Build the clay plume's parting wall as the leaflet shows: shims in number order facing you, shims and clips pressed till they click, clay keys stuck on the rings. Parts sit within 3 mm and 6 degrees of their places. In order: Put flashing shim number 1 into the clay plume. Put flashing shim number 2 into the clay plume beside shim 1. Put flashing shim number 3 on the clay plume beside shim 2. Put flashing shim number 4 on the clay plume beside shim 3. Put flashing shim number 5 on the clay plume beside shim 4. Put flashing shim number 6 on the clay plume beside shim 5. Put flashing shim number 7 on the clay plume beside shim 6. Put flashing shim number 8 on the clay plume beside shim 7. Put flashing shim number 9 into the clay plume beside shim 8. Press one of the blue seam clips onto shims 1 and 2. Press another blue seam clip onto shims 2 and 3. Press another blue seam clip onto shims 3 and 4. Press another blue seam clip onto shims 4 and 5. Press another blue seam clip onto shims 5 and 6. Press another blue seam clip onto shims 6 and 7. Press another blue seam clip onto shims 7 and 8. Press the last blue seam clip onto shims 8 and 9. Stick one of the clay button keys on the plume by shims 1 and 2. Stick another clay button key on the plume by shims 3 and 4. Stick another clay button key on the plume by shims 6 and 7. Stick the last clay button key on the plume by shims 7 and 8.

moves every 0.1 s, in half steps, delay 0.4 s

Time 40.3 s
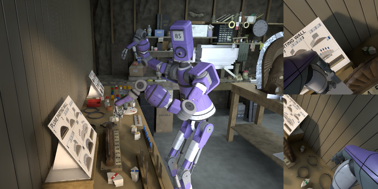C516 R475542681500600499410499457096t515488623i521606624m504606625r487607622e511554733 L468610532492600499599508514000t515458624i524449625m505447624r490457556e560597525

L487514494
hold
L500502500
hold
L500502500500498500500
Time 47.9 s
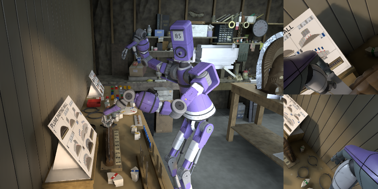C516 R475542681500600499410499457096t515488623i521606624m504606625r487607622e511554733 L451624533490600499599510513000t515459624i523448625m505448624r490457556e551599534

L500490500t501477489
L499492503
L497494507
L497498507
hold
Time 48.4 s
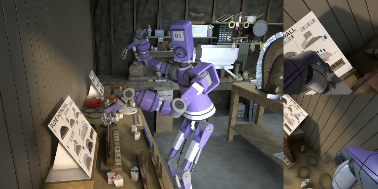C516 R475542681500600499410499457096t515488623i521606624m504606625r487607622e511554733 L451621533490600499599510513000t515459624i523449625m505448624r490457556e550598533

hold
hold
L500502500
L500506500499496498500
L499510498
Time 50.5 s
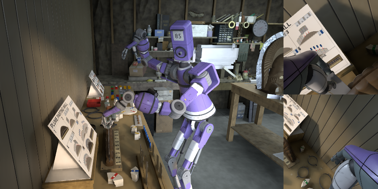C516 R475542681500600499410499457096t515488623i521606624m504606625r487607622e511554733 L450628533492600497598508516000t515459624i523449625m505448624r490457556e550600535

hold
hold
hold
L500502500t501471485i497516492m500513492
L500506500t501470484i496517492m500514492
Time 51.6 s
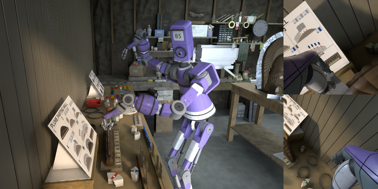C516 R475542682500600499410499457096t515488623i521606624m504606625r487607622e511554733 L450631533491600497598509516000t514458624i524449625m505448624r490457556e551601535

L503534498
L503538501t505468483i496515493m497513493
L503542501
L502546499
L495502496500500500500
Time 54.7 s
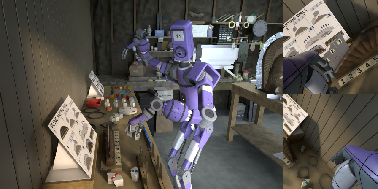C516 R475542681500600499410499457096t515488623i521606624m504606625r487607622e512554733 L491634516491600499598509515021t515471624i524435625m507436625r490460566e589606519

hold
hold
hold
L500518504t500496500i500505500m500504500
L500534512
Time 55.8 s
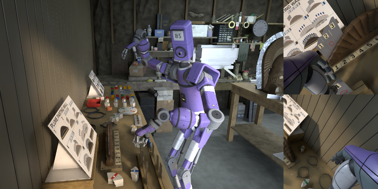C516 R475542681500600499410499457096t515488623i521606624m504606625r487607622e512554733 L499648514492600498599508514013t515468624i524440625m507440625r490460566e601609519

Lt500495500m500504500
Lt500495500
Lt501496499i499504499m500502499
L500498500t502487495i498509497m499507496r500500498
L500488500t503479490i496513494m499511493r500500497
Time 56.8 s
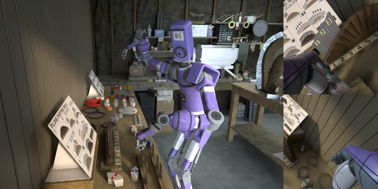C516 R475542681500600499410499457096t515488623i521606624m504606625r487607622e512554733 L499652514492600498599508514000t515461624i524449626m506449625r490460565e601610520

L470420527
L460426538r500499497
L448436548
L439450556
L433462562r500499499
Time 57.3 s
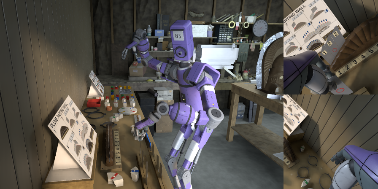C516 R475542681500600499410499457096t515488623i521606624m504606625r487607622e512554733 L497635516491600498599509514000t515461624i524451625m507449625r490459560e598605517

L430474562
L427482560
L424486556
L419490548
L415494538
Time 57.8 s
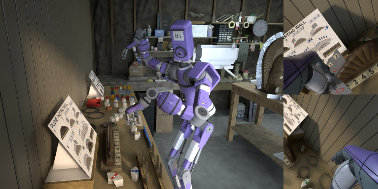C516 R475542681500600499410499457096t515488623i521606624m504606625r487607622e512554733 L482619530492600498599508514000t515461624i524451625m507450625r490458557e577604521

L424500523
L433504510
L448506500
L463508495
L482506495
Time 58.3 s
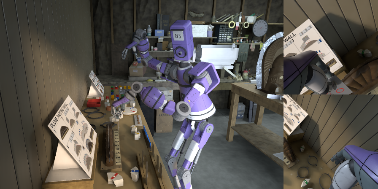C516 R475542681500600499410499457096t515488623i521606624m504606625r487607622e512554733 L461616544492600499599508514000t515461624i524451625m507449625r490458556e554601532

hold
hold
Lt505474488i497511495m498513493r500499500
L500502500501498502500
L502504499501488502500
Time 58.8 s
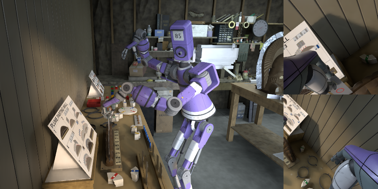C516 R475542681500600499410499457096t515488623i521606624m504606625r487607622e512554733 L448617545492600499599508514000t515461624i524451625m507449625r490458556e545597538

L503508498500480500500i495508497m501511494
L502510499500484500500
L500510500
L500512500500498500500i496513495
L500512500
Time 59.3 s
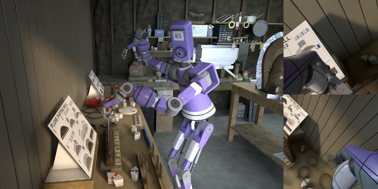C516 R475542681500600499410499457096t515488623i521606624m504606625r487607622e512554733 L448617545491600499598509516000t515461624i526452625m503450625r490457556e546598539

L500512500
L500510500
L501510497
L501514497
L500514500
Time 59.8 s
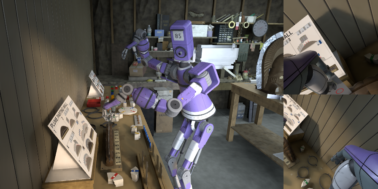C516 R475542681500600499410499457096t515488623i521606624m504606625r487607622e512554733 L448620545491600498596509525000t514461624i525451625m502451625r490457556e546599539

L500512500
L500512500
L500510500
L500508500
Lt505474488m503512493
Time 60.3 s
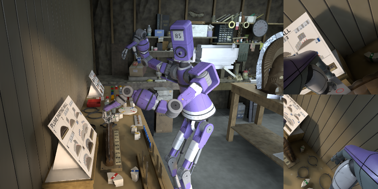C516 R475542681500600499410499457096t515488623i521606624m504606625r487607622e512554733 L448623545491600498596509525000t514461624i525452625m502450625r490457556e547601540

hold
hold
Lt506469485i494513494m503514491
L502504499t506465482i494515493m502516490
L502508499
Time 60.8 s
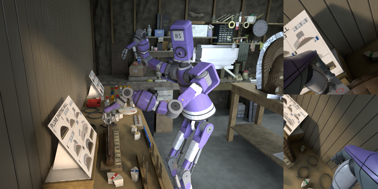C516 R475542681500600499410499457096t515488623i521606624m504606625r487607622e512554733 L448625545491600498596509525000t514461624i525453625m502450625r490457556e547602540

L501514502i493516492m499515491e504500495
L500516500i495516492e504502495
L502518499
L502522499
L502526499
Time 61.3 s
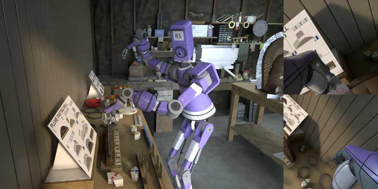C516 R475542681500600499410499457096t515488623i521606624m504606625r487607622e512554733 L448626545491600498596509525000t514461624i523452625m507450625r490457556e547602540

L502530499
L502532499
L502538499
L502542499
L496502498500500500500
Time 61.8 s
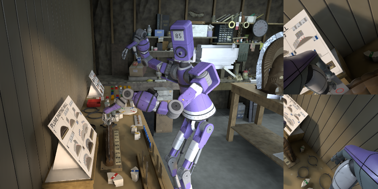C516 R475542682500600499410499457096t515488623i521606624m504606625r487607622e512554733 L448627545490599498596511525000t514460624i524452625m507450625r490457556e548602539

R493502497 L496502498
hold
hold
hold
hold
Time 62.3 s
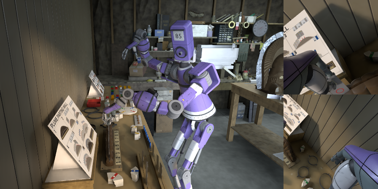C516 R475542681500600499410500457096t515488623i521606624m504606625r487607622e512554733 L448627544489599498596511525000t514460624i524452625m507450625r490457556e548602539

L498504501t505470485i495514493m497514491
L498502501t502486495i497506498m499507497
Lt500501500i501500500m499500500
L497496499t500501500i502500500m500499500
L498478501t500501499i502495501m500498499
R500500500 L503456501500502500500t500501499m500498499
L517438496t500502500i501495501m500496500
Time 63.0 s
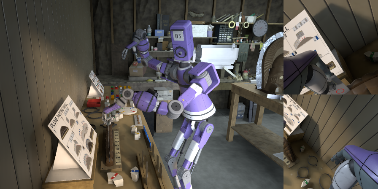C516 R475542681500600499410499457096t515488623i521606624m504606625r487607622e512554733 L448627544489599498596511525000t514461624i523451625m508450625r490457556e548602539

L537438488501502497500t501509500i501487500m500489500r500502504
L563460480501504497500i500485500m500489501r500501505
L582492476t501505500i500489499r500501505
L591518472502504499500i499495499m499497500r500501505
L591532475t500499501m499499500r500501504
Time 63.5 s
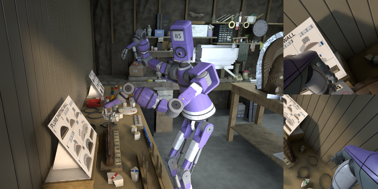C516 R475542681500600499410499457096t515488623i521606624m504606625r487607622e512554733 L450616544489599498596511524003t514465624i524449626m507445625r490457556e547599538

L587540477501504497500r500501503e590522463
L586544475501504497500r500501502
L585546473501504497500
L586546475501504497500
L585544476
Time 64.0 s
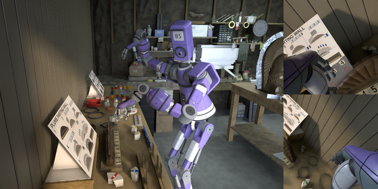C516 R475542681500600499410499457096t515488623i521606624m504606625r487607622e512554733 L473617537489599498597511521021t515472624i524436625m506436625r490459564e564604527

L582546476502504499500
L582546476
L580546477501504497500
L568542480
L554538484
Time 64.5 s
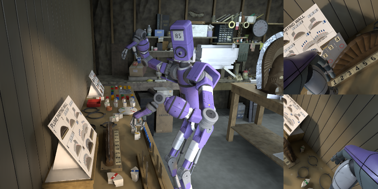C516 R475542681500600499410499457096t515488623i521606624m504606625r487607622e512554733 L497629530490600498598510518021t515471625i524436625m506435625r490460566e592607519

L538532489500502500500
L524526494
L511516495
hold
L500500500
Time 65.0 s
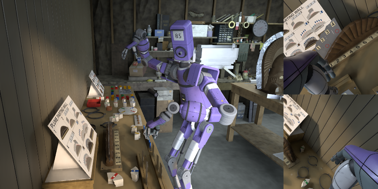C516 R475542681500600499410499457096t515488623i521606624m504606625r487607622e512554733 L515641524491600499598509515021t515471625i524436625m506435625r490460566e616600516

hold
L501504502t500496500i500501501m500503500
L499516506t500494500i500504501m500505500
L499530510t500494500i500505500m500505500
L499538510501500497500t500494500i500507500m500505500
L500536504t500494500i500506500m500505500
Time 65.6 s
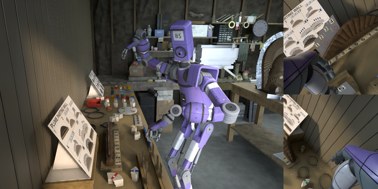C516 R475542681500600499410499457096t515488623i521606624m504606625r487607622e512554733 L517643524491600499599509514020t515471625i524436625m506435625r490460566e620597516

L500528500t500494500i500506500m500505500
L500522500t500494500i500507500m500505500
Lt500497500i500504500
L500504500t501489496i499505498m500504498r500500499
Lt503479491i497509495m499507495r500500497
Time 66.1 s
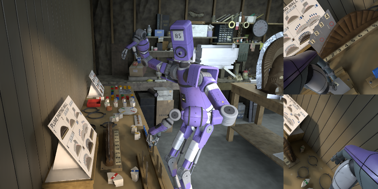C516 R475542681500600499410499457096t515488623i521606624m504606625r487607622e512554733 L517652525492600499599508514003t515462625i524444626m506444625r490460566e619602518

Lt504473487i496512494m499510494
Lt503475488m499511494r500500497
L500498500i497514494m499512494r500500497
L500486500r500500497
L500472500r500500497
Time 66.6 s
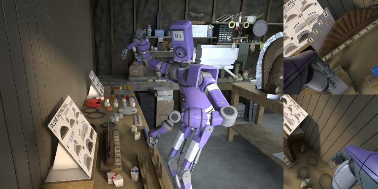C516 R475542681500600499410499457096t515488623i521606624m504606625r487607622e512554733 L517654525492600499599508514000t515457624i524447626m506446625r490460564e619603519

L497458502
L492444505r500499497
L477434512
L462432522
L445436533r500499499
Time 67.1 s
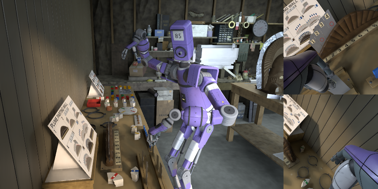C516 R475542681500600499410499457096t515488623i521606624m504606625r487607622e512554733 L517651525492600499599508515000t514457624i523446626m506446625r490460560e619602518

L432442542
L427454545
L422460548r499498499
L422466548
L420468549
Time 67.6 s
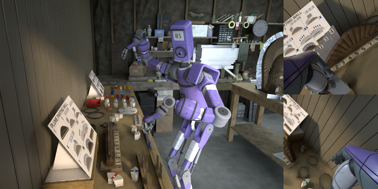C516 R475542681500600499410499457096t515488623i521606624m504606625r487607622e512554733 L507632531492600499599508515000t514457624i523447626m506446625r490459556e608603517

L417470549
L416470547
L416474543
L415478538
L410482534
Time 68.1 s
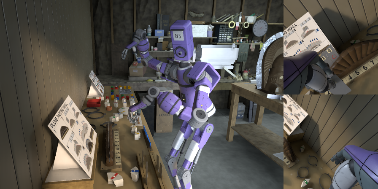C516 R475542681500600499410499457096t515488623i521606624m504606625r487607622e512554733 L486622545493600499599507515000t514457624i523447626m506446625r489456555e579608523

L412488526499500503500
L420496516
L432502506
L448504498
L465506494
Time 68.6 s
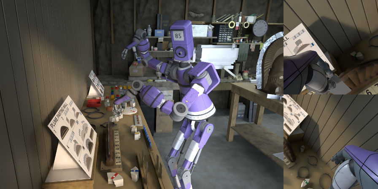C516 R475542681500600499410499457096t515488623i521606624m504606625r487607622e512554733 L461616556493600500599507515000t514457624i523447626m506446625r489456555e554604534

L482506495
L493502497
hold
hold
hold
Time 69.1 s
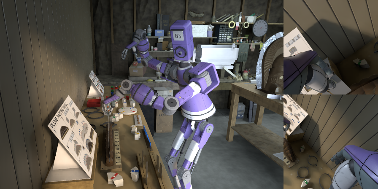C516 R475542681500600499410499457096t515488623i521606624m504606625r487607622e512554733 L447616557493600499599507514000t514457624i523447626m506446625r489456555e542598543

L502504499
L503508498501498502500
L503510498
L502510499t503477489
L500510500
L500510500
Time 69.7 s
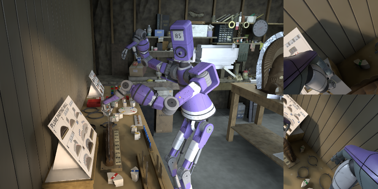C516 R475542681500600499410499457096t515488623i521606624m504606625r487607622e512554733 L447617557492600499599508515000t514457624i523447626m506446625r489456555e542598543

L502510499
L502512499
L500510500e504500495
L499508498
L499508498
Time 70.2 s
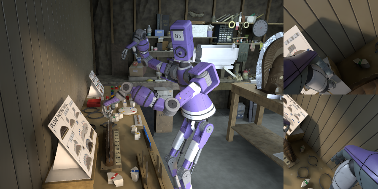C516 R475542681500600499410499457096t515488623i521606624m504606625r487607622e512554733 L447620557491600500598509515000t514457624i523447626m506446625r489456555e543599543

L502512499
L502510499
L500510500
L500512500
L500514500
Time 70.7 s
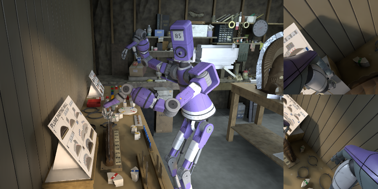C516 R475542681500600499410499457096t515488623i521606624m504606625r487607622e512554733 L447623557491600500598509515000t514457624i523447626m506446625r489456555e544600543

L500518500
L500522500
L500526500
L501530497
L501534497t504475489
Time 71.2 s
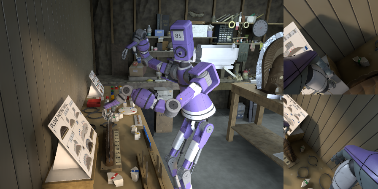C516 R475542681500600499410499457096t515488623i521606624m504606625r487607622e512554733 L447624557490600500598510515000t514457624i523447625m506447625r489456555e545601543

L501538497
L501542497
R493502497 L496504498500500500500
R493502497
hold
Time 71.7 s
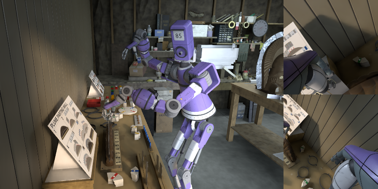C516 R476542682500600499410499457096t515488623i521606624m504606625r487607622e512554733 L447624557489599499598511515000t514457624i523447625m506447624r489456555e545602543

Lt504474488i498511495m500509495
hold
hold
L497504499t504476489i498510495m499509495
Lt501489496i499505498m499504498
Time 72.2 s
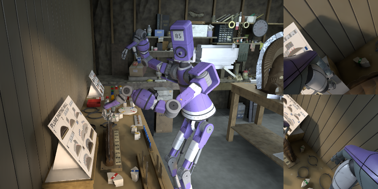C516 R475542681500600499410499457096t515488623i521606624m504606625r487607622e512554733 L447624557489599499598511515000t514458624i523448625m506448625r489456555e545602543

L496502500t500501500i499500500m499500500
L496496500t500501500i500499500m500499500
L497478499t500501500i500498500m500498500
L504460495t500501500i500497500m500497500
L521450477t500502499i500496500m500496500
L539456458t501509499i500491500m500491500r500502504
L557476441501500497500i501491500r500501505
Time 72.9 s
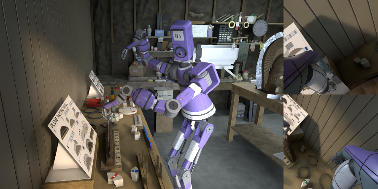C516 R475542681500600499410499457096t515488623i521606624m504606625r487607622e512554733 L446624557489599499598511515000t514461625i522447625m506447625r489456555e545602543

L565500432r500501505
L568514428m500498500r501501505
L569522429r501501505
L569526429r500501504e577510457
L567528430e577506460
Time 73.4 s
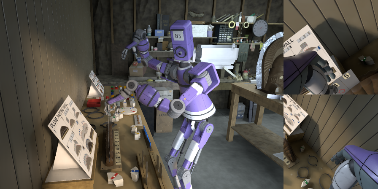C516 R475542681500600499410499457096t515488623i521606624m504606625r487607622e512554733 L456614546489599499598511515018t515470624i523437625m506437625r489458559e549599536

L567530430r500501501
L565530432501500497500
L565526432
L565528432
L567528430
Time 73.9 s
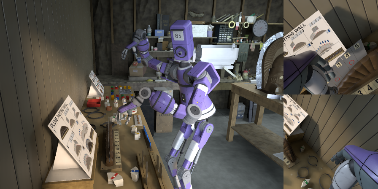C516 R475543681500600499410499457096t515488623i521606624m504606625r487607622e512554734 L475620527490599499598510515020t515471624i523435625m506436625r490459565e570603523

L567530430
L565528432
L565528432
L567528430
L565528432499500498500
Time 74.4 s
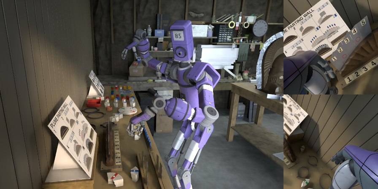C516 R475542681500600499410499457096t515488623i521606624m504606625r487607622e512554733 L493627507490600499598510515021t515471624i523435625m506436625r490460566e591603516

L565530432
L563532435
L554530444
L545528452
L531526468
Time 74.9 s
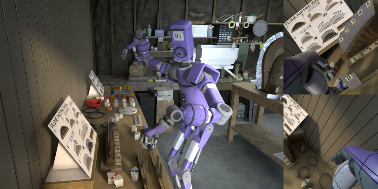C516 R475542681500600499410499457096t515488623i521606624m504606625r487607622e512554733 L511635488491600499598509515021t515471624i523435625m506436625r490460566e608598514

L520522480
L509512492
hold
hold
L500518507t500498500i500502500m500501500
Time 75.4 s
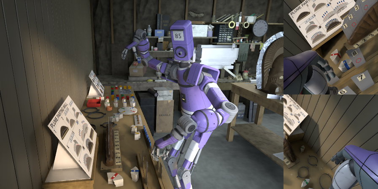C516 R475542681500600499410499457096t515488623i521606624m504606625r487607622e512554733 L524643475491600499598509515021t515471624i523435625m506436625r490460566e615596514

L500534512501502497500t500496500i500504500m500504500
L501540509
L500534504500500500500t500496500i500504500m500504500
L501530502t500497500i500504500m500504500
L500522500t500497500i500504500m500504500
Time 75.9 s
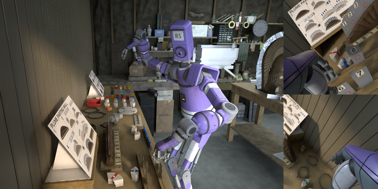C516 R475542681500600499410499457096t515488623i521606624m504606625r487607622e512554733 L524647475492600499599508515019t515470624i523436625m506436625r490460566e616596515

L500512500t500497500i500505500m500504500
L500504500t500497500i500505500m500504500
L500500500t500496500i500505500m500504500
Lt500496500i500505500m500504500
Lt500496500i500503500m500503500
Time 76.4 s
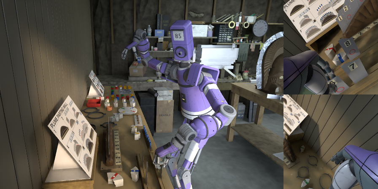C516 R475542681500600499410499457096t515488623i521606624m504606625r487607622e512554733 L525655476492600499599508514007t515465624i523443625m506443625r490460566e615601516

L500498500t500496498i499503498m500501499
L500486500t501486495i498507497m499505497r500499498
L500470500t503478490i497511495m499509494r500500497
L500452500t503477490i497511495m499510495r500500497
L500438500t503477490i497512495m499511495r500500497
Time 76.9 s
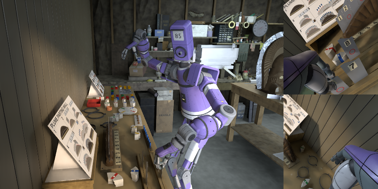C516 R475542681500600499410499457096t515488623i521606624m504606625r487607622e512554733 L525655476492600499599508514000t515461625i524448626m506448625r490460566e615601516

L500420500t503478490r500500497
L498410504r500500497
L492404510m500510494r500499497
L486400519e496460486
L475408535r500499498
